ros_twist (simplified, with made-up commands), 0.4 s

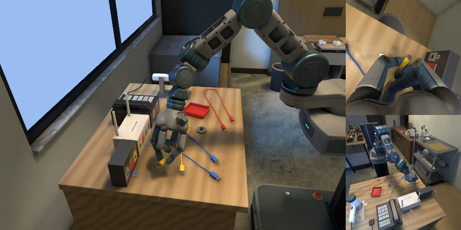R 645 282 63, 16 49 -86, 94 -34 -2, 10, tips 0 -15 159, -16 0 127, 0 14 157, 23 0 96. Camera 493 912 638, 16 -83 -54, -99 -17 -3

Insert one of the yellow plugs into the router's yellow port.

twist: {linear: {x: 0.008, y: -0.046, z: 0.000}, angular: {x: 0.01, y: 0.03, z: -0.69}}
gripper: {position: 0.000}
thumb: {thumb_x: 0.000, thumb_y: 0.000, thumb_z: 0.000}
index: {index_x: 0.000, index_y: 0.000, index_z: 0.000}
middle: {middle_x: 0.000, middle_y: 0.000, middle_z: 0.000}
ring: {ring_x: 0.000, ring_y: 0.000, ring_z: 0.000}
